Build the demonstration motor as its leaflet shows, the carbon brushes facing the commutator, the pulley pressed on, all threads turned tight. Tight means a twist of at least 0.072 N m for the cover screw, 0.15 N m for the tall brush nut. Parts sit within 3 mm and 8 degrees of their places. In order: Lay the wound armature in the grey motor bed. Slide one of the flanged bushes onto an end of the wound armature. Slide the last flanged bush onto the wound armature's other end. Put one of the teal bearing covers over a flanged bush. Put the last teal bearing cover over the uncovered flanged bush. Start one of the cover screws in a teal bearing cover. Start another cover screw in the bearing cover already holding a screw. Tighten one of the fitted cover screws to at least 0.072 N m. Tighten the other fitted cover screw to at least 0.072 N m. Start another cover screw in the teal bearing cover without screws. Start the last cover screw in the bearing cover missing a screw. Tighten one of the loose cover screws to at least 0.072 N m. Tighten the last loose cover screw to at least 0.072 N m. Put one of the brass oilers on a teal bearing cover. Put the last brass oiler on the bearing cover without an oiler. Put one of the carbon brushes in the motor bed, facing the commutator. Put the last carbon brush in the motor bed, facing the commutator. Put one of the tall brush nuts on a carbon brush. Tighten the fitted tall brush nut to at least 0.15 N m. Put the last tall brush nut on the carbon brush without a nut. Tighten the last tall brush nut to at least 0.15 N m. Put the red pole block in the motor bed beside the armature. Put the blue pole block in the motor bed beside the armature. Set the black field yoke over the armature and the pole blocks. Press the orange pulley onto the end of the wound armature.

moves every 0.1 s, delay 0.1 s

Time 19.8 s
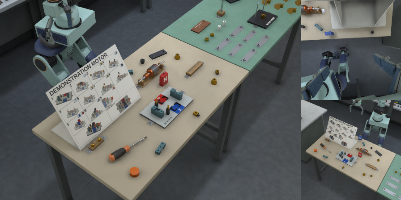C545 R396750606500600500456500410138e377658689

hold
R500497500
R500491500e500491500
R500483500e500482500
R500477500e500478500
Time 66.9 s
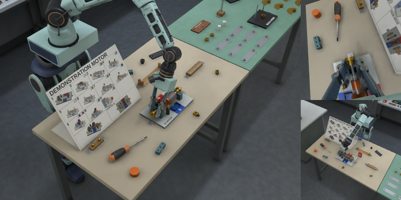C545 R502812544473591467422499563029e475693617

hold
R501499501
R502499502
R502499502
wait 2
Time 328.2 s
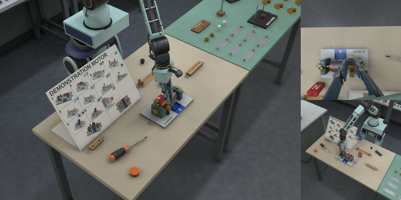C545 R518797551515599494460501408023e479667612

hold
R499500500
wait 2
R499501500
hold
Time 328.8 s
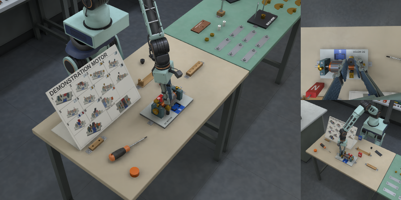C545 R518797551516599494460501408023e479668612

hold
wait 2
R500502500
R500504500
R500504500e504503500
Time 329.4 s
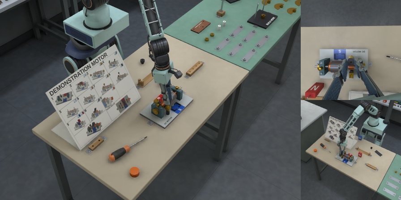C545 R518798551515599494460501408023e479668611

R500504500
R501504500
R500504500
R500505500
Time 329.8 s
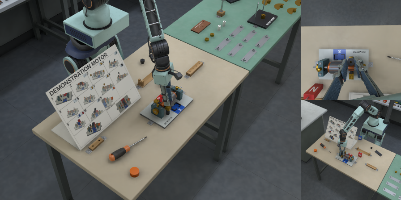C545 R518800551515599494460501408023e480669611

R500505500
R500505500
R500504500
R500502500
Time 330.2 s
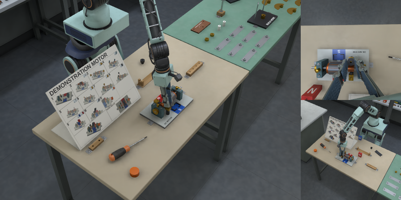C545 R518802551516599494460501408023e481670610

R500500500
hold
hold
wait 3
R500500500500500500510
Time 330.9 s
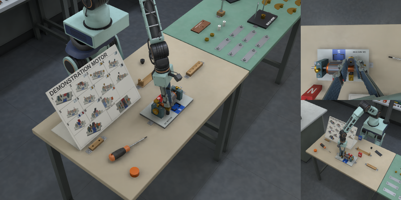C545 R518802551516599494460501408023e481670610

R500500500500500500507
hold
hold
R500498500500493500500
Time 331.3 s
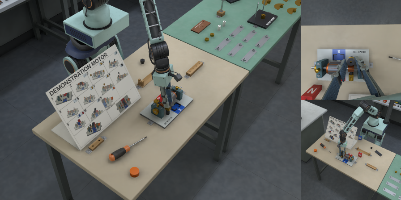C545 R518802551516599494460500408031e481670610

R500496500500479501500
R500495500500466502500
R500495501501455503500
R500497501500449504500
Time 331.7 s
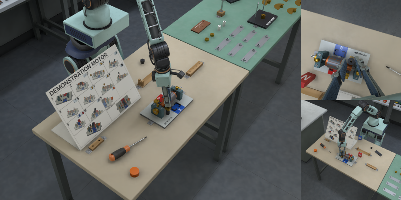C545 R518800551515599500498500400031e478670607

R501498500499448504500
R502498500498448503500e498507491
R501500499498448502500
R501502499497449502500
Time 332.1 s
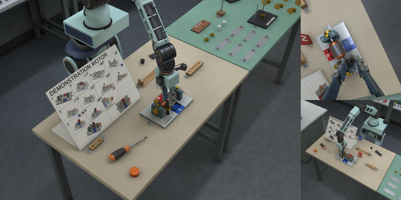C545 R518799551506600507570500429031e475673601

R500503499497449502500
R501503500497448501500
R500503500496448500500
R500504500496453499500
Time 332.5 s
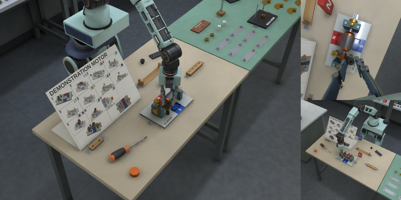C545 R519800550500600504600500500031e473675598

R500505500497461499500e495500497
R500505500499474499500
R500503500500489500500
hold
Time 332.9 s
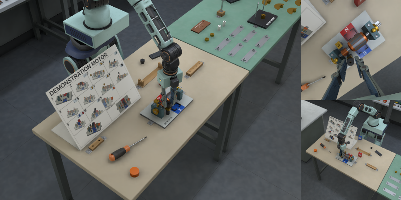C545 R519802550500600501588500548031e470675596

hold
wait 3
R501499500
hold
hold
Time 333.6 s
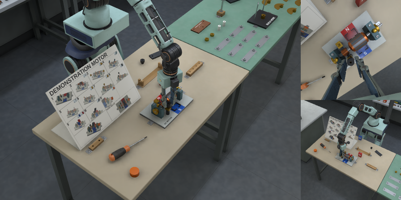C545 R519802550499600501588500548031e470676596

hold
R499500500500511500470
R499501500499525500500
R500501500499540500500
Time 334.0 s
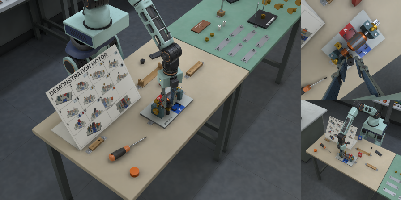C545 R518802550499600501593500537025e471676596

R500501501500551500500
R500501501500556500500
R500501501500557500500e517500514
R500501501500558500500
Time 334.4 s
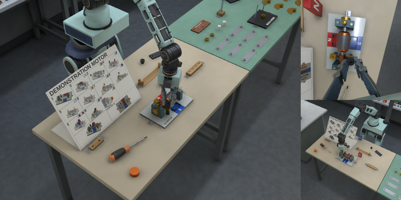C545 R518802550500600500592500461023e476675601

R501501501500557500500
R501501501500558500500
R501501501500557500500
R501501501500557500500
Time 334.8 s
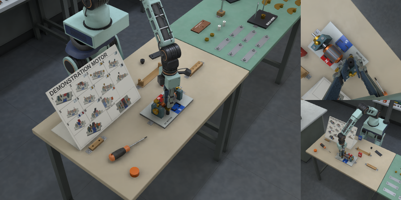C545 R518802550500600500529500404023e483675606

R501501501500558500500e518506514
R501501501500557500500
R501501501500557500500
R501501500501558500500
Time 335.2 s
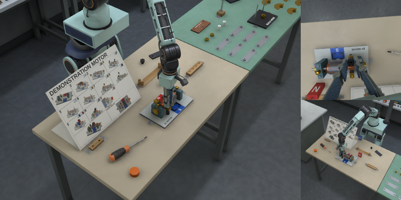C545 R518802550500600500445500416023e489677612

R501501500501558500500
R501501501500558500500e517510514
R501501501500558500500
R501500501500557500500
